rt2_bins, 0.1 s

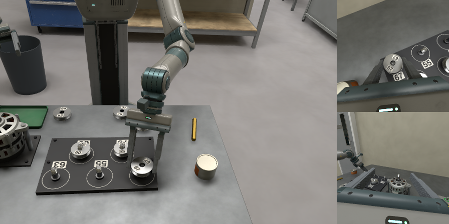R 516 -404 257, 97 21 -7, 20 -97 -12, 128. L 887 -2 62, 48 -24 -85, -44 -90 0, 67. Camera 1419 -130 718, -73 27 -63, 28 96 8

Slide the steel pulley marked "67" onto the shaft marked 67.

0 128 128 128 128 128 128 0 128 128 126 128 128 128 142
